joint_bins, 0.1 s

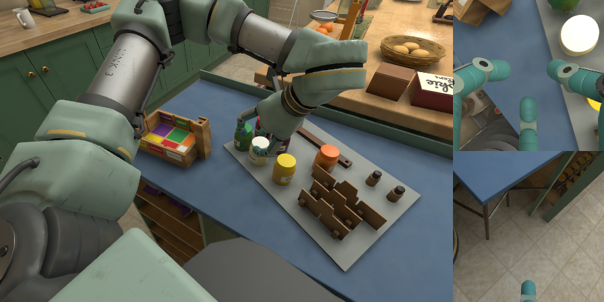R joints 132 26 99 126 24 129 54, 289 -437 198, 64 52 -56, 54 -83 -15, 142, tips 0 -82 147, 71 41 147, -71 41 147. L joints 112 31 -105 118 -134 136 23, 429 230 170, 7 49 -87, 99 -14 -1, 38, tips 0 28 147, 23 -13 146, -23 -14 146. Torso joints 285. Base. Head 38 46. Camera 89 48 521, 55 43 -72, 61 -79 0

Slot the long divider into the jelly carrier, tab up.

128 128 128 128 128 128 128 255 128 128 128 128 128 128 128 128 128 127 113 129 114 130 127 126 69 128 128 128 128 128 128 128 128 128 128 128 128 128 128 128
